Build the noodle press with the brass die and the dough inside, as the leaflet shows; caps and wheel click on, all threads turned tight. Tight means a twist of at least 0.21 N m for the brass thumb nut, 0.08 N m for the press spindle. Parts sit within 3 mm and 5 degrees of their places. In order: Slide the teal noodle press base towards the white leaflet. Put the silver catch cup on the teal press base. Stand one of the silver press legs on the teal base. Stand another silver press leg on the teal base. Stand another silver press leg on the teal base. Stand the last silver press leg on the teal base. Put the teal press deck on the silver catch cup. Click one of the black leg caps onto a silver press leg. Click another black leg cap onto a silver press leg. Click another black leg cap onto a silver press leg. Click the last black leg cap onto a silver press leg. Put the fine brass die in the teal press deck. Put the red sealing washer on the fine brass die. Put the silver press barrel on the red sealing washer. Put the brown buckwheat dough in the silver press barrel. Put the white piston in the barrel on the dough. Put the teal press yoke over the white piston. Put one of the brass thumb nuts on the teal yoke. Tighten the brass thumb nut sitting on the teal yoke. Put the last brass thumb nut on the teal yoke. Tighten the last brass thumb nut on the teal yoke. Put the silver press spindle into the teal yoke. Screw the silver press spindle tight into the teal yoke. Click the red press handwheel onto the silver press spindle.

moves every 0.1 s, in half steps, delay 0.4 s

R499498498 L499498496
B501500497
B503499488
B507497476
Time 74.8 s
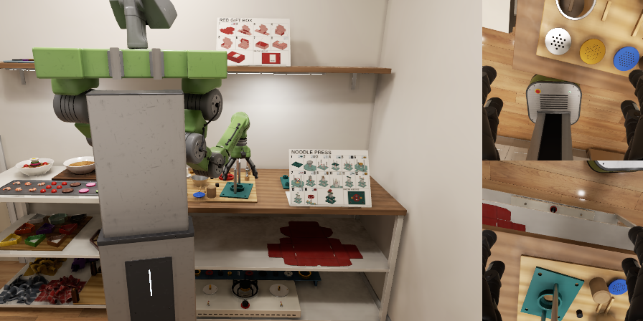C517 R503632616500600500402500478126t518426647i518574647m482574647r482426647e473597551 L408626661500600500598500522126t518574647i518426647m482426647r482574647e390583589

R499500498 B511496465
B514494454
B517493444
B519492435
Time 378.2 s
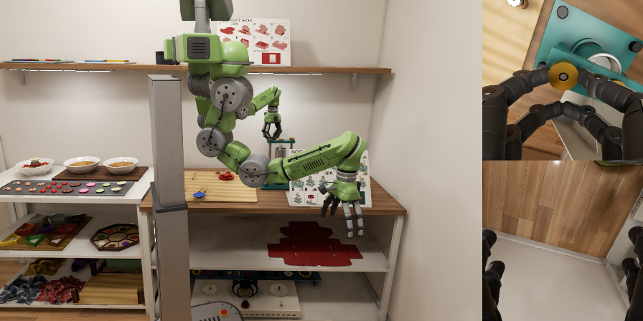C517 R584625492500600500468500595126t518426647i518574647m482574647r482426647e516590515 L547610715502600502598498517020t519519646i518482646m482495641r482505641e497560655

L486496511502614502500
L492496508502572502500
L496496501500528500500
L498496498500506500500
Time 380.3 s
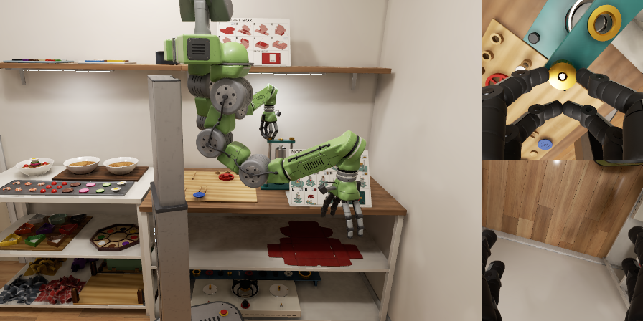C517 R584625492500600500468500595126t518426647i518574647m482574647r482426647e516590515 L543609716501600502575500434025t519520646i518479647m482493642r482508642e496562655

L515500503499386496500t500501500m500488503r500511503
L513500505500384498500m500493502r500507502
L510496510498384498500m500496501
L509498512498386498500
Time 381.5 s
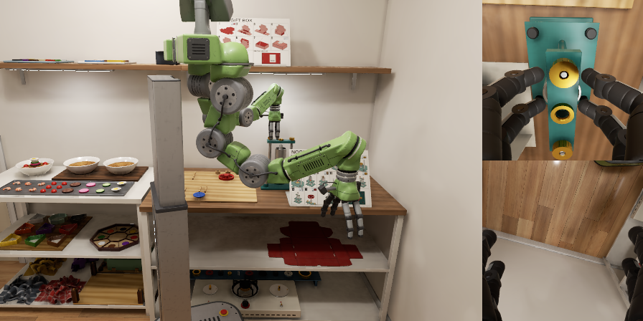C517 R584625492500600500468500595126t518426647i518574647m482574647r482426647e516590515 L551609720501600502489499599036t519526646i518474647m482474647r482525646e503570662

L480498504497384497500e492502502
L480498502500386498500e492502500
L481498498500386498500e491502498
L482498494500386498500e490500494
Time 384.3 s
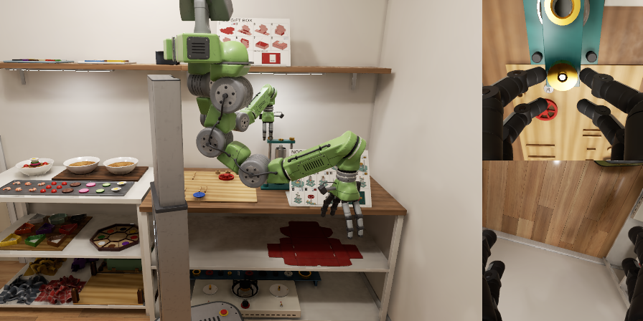C517 R584625492500600500468500595126t518426647i518574647m482574647r482426647e516590515 L541610719501600502498502400024t519520647i518479647m482481647r482520647e498576661

L509496512502614502500t500474488i500536481m500521488r500479488
L510496510500614502500r500479489
L514496507502614502500
L515496505502614502500
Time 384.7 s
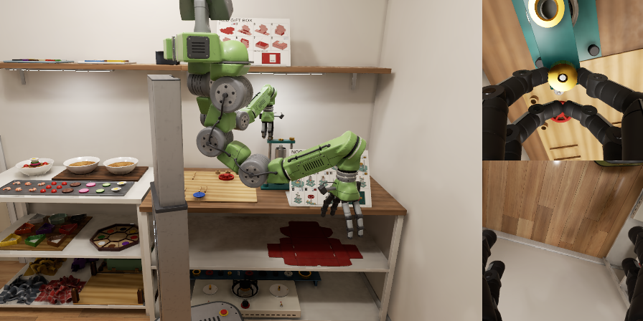C517 R584625492500600500468500595126t518426647i518574647m482574647r482426647e516590515 L542610721501600502466502406021t519518646i518481646m482495641r482506641e498575662

L516496501502614502500
L518496496502614502500
L517496492502614502500
L514498489500616502500
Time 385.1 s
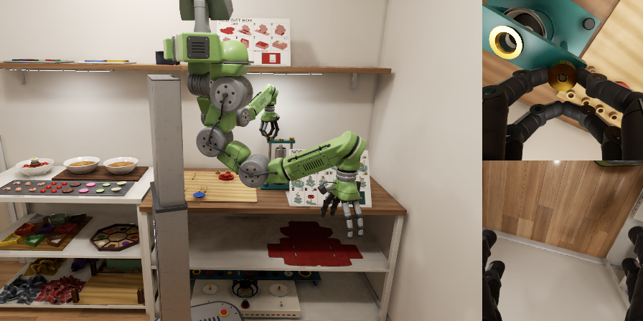C517 R584625492500600500468500595126t518426647i518574647m482574647r482426647e516590515 L545610724501600502404501471020t519518646i518482646m482495642r482505642e500569663

L511498485500614502500
L509496484502614502500
L506498480502614502500
L504498479500614502500
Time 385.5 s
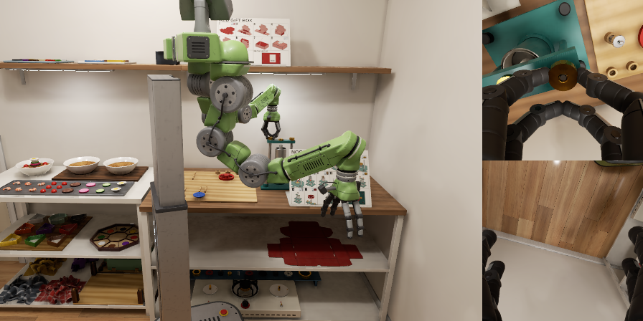C517 R584625492500600500468500595126t518426647i518574647m482574647r482426647e516590515 L548610724501600502409500542020t519518646i518482646m482495642r482505642e501566663

L500498480500614502500
L496498480502614502500
L492498481502614502500
L488498482502616502500
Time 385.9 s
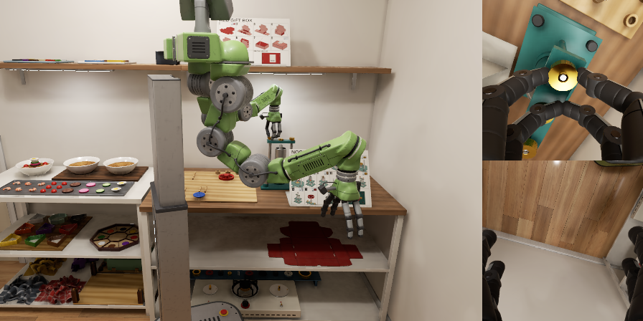C517 R584625492500600500468500595126t518426647i518574647m482574647r482426647e516590515 L550610721501600502469498595020t519518646i518482646m482495642r482505642e501563661

L486498485500616502500
L485498487501614504500e492498490
L482498492502614502500e490506492
L480498494502614502500e490508494
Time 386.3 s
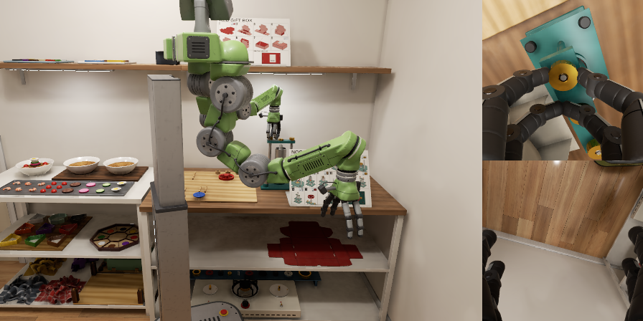C517 R584625492500600500468500595126t518426647i518574647m482574647r482426647e516590515 L550610717501600502558498582020t519518646i518482646m482495642r482505642e499560657

L481498498502616502500e491502496
L482498502502616502500e492502500
L483498506500614502500e495498503
L485498507500614502500e497496505
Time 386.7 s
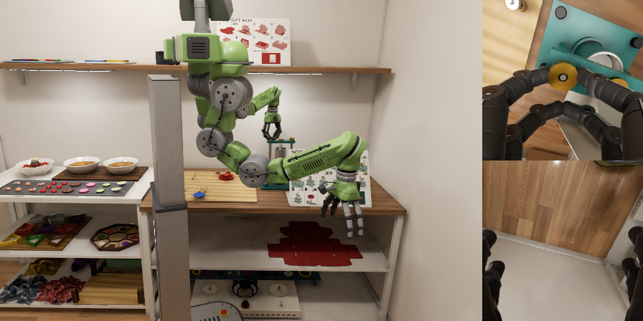C517 R584625492500600500468500595126t518426647i518574647m482574647r482426647e516590515 L546610715501600502599498512020t519518646i518482646m482495642r482505642e497560655

L488498509502608502500
L491498506502570502500
L496496501500528502500
hold
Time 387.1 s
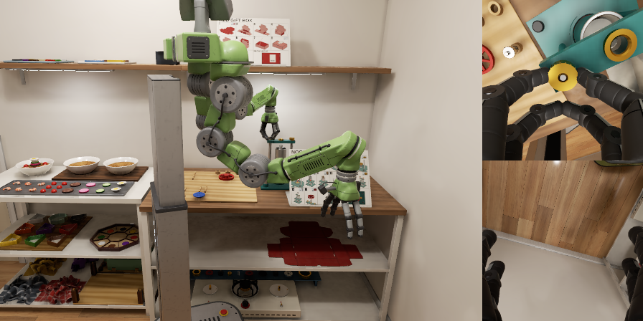C517 R584625492500600500468500595126t518426647i518574647m482574647r482426647e516590515 L543611716501600501577500436020t519518646i518482646m482495642r482505642e495560655

hold
L498494498t499481491i501528487m500516491r500484491
L499492496500490498500t500493498i500510497m500506498r500494498
L502492491500452498500t500501500i500499500m500499500r500501500
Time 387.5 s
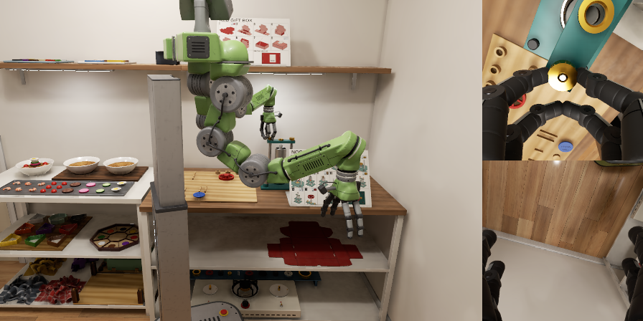C517 R584625492500600500468500595126t518426647i518574647m482574647r482426647e516590515 L542610717501600501544501410020t519518646i518482646m482495642r482505642e495558656

L507492486500410498500i500499500m500499500r500501500
L511494485500386498500t500501499i500499499m500499499r500502499
L514496489500382498500t500502500i500499500m500498500r500502500
L515498493500382498500t500505499i500496499m500492501r500508501
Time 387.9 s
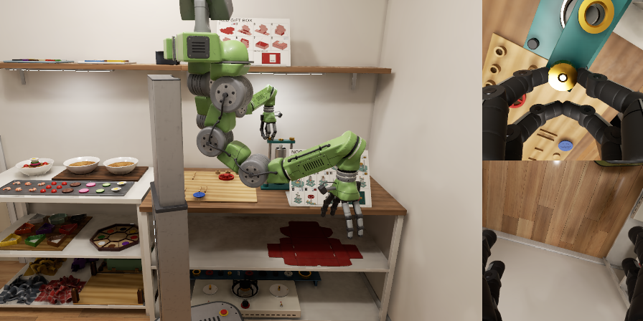C517 R584625492500600500468500595126t518426647i518574647m482574647r482426647e516590515 L542610717501600501549500413022t519519647i518481647m482495642r482506642e495559655

L518498496500382498500t500507500i500494500m500486503r500513503
L516500501500380498500t500504500i500495500m500485504r500514504
L515498505499380496500i500498500m500488503r500511503
L512498508497382497500r500507502
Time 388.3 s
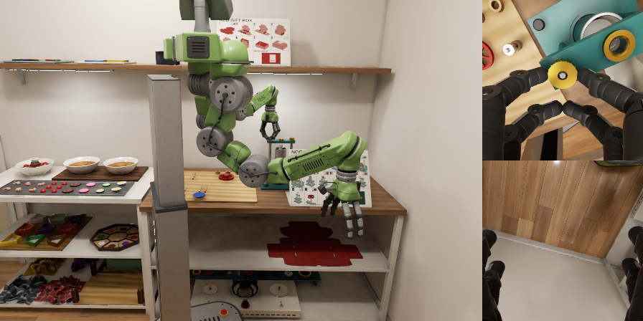C517 R584625492500600500468500595126t518426647i518574647m482574647r482426647e516590515 L545609715501600502597499475027t519521647i518478647m482492642r482508642e497563655

L510498510498382498500m500496501
L507498515500380498500
L505498515500380498500
L501498516499382496500r500501500
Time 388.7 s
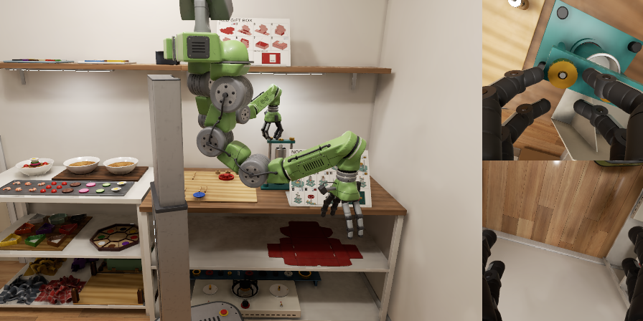C517 R584625492500600500468500595126t518426647i518574647m482574647r482426647e516590515 L549609716501600502582498557037t519526647i518473647m482477646r482523646e500567658

L498498517499384496500
L491498516500382498500
L489498515498382498500e501504516
L486498511498382498500e498498511
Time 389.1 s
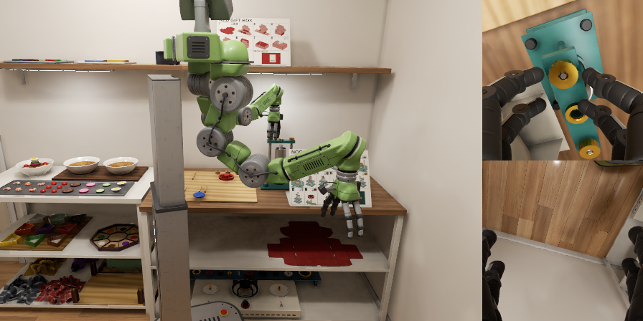C517 R584625492500600500468500595126t518426647i518574647m482574647r482426647e516590515 L550609718501600502521498598037t519526647i518474647m482475647r482525647e502569661

L486498511500380498500e495496507
Re502502500 L483500508500382498500e492498500
Re502504500 L480500502499382496500e489500498
L479498498499380496500
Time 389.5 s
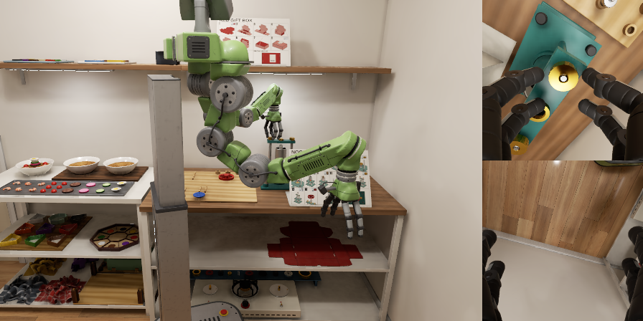C517 R584625492500600500468500595126t518426647i518574647m482574647r482426647e516590515 L549609722501600502440499580037t519526647i518474647m482473647r482526647e503572664

L478498494498380498500
L481498490498382498500
L485498487500382498500
L486498485500382498500
